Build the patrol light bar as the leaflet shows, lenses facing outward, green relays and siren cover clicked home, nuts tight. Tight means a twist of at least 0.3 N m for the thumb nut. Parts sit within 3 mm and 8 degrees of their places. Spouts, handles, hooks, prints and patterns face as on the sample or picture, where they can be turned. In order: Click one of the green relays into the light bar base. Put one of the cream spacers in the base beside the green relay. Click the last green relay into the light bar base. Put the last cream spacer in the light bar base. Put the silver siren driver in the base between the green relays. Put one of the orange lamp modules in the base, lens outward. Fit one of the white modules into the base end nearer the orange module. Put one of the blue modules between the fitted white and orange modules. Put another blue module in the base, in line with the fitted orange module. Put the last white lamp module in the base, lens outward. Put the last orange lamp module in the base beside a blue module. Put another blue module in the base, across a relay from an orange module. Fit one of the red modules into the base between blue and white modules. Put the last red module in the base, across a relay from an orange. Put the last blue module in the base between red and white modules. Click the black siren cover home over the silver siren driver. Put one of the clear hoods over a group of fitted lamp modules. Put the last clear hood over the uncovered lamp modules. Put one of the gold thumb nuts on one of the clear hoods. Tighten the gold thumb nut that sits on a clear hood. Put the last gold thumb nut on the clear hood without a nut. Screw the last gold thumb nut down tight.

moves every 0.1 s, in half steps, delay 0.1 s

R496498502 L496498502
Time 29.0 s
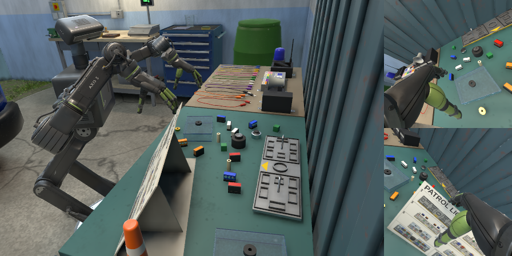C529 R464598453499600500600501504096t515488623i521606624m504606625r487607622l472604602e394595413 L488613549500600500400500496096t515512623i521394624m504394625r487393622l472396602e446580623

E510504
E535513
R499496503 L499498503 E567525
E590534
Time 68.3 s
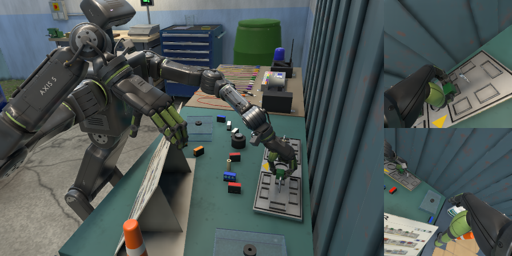C529 R477577372499600501595501469096t515488623i521606624m504606625r487607622l472604602e397574358 L569656434500600500406500533020t514470624i524435625m506435625r490457556l478458551e514596513

L501506502t504463482
L501506502
L499508503
L497508503
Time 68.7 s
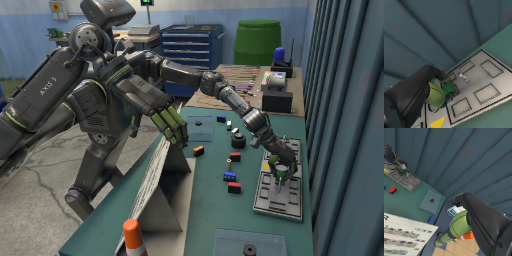C529 R477577372499600501595501469096t515488623i521606624m504606625r487607622l472604602e397574358 L569658434501600499406501534019t513470624i522435625m505435625r490457556l478458551e514597513

L499508503
L499512503
L497514503t506464483
L497518505
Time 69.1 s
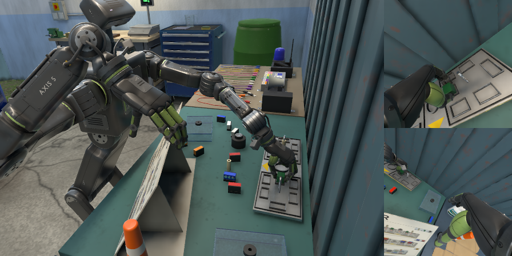C529 R476576372499600501595501469096t515488623i521606624m504606625r487607622l472604602e397574358 L569659434501600499406501534019t513469623i522435625m505435625r490457556l478458551e514598513

L497522505
L497526505
L499528504
L500532506t506462482i498520492m500518492
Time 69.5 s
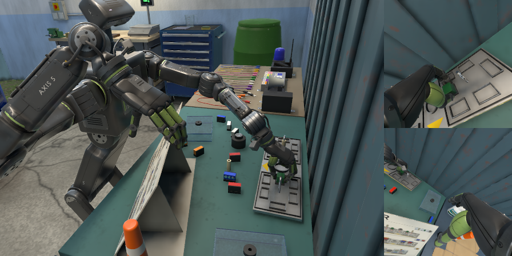C529 R476576372499600501595501469096t515488623i521606624m504606625r487607622l472604602e397574358 L569660433502600499406502534019t514470624i522436625m505436624r490457556l478458551e513598512

L498536507
R504500501 L498540507
L500542506
L497542505
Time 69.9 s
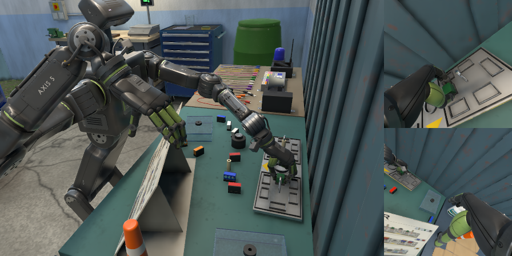C529 R476576372500600501595501469096t515488623i521606624m504606625r487607622l472604602e397574358 L569661434502600498406502534019t514470624i522436625m506436624r490457556l478458551e513599512

L497546505
L497550505
L497554505
L504502501500500500500
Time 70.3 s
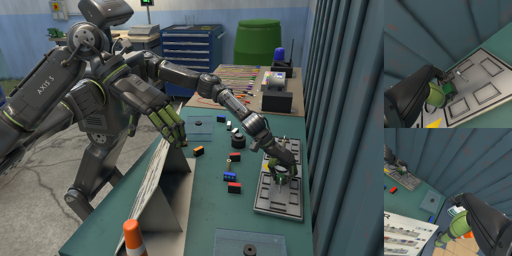C529 R475576372500600500595500469096t515488623i521606624m504606625r487607622l472604602e397574358 L569661433503600498406503534019t514470624i522436625m506436623r490457556l478458551e513600511

L504502501
hold
hold
L497506505500500500500
